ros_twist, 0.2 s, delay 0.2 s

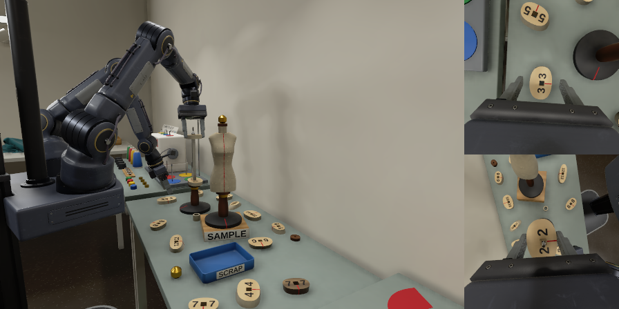R 484 -148 317, -15 -28 -95, -89 46 1, 59. L 460 22 61, 32 -12 -94, -35 -94 0, 76. Base. Camera -250 -1009 429, 73 66 -17, 67 -75 0

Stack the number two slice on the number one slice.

right_twist: {linear: {x: 0.004, y: 0.010, z: -0.017}, angular: {x: -0.43, y: 0.21, z: 0.00}}
right_gripper: {position: 0.057}
left_twist: {linear: {x: 0.002, y: 0.001, z: 0.001}, angular: {x: 0.00, y: 0.00, z: 0.00}}
left_gripper: {position: 0.076}
cmd_vel: {linear: {x: 0.000, y: 0.000}, angular: {z: 0.00}}
